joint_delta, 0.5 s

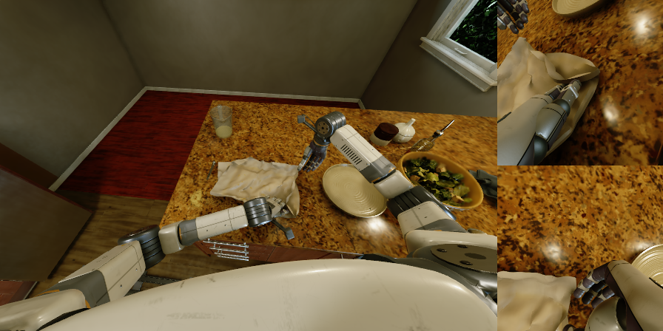R joints 32 45 -31 93 55 -99 75, 505 -304 1025, -37 49 -79, 51 -60 -62, 36, tips 15 21 124, 21 73 125, 4 72 126, -12 73 122, -28 75 109. L joints 33 8 -82 102 17 -77 39, 331 -125 929, -12 13 -98, -67 72 18, 29, tips 56 -104 74, 27 -144 97, 4 -153 102, -17 -143 100, -40 -123 85. Torso joints 895. Base. Head -9 53. Camera 123 -12 1598, 59 -10 -80, -16 -99 0

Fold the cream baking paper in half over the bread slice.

R557496491546459493484499t500500500i500500500m500501500r500500500l500500500 L506509511547508462504499t500500500i500500500m500501500r499499498l501499500 B500500500 E499500
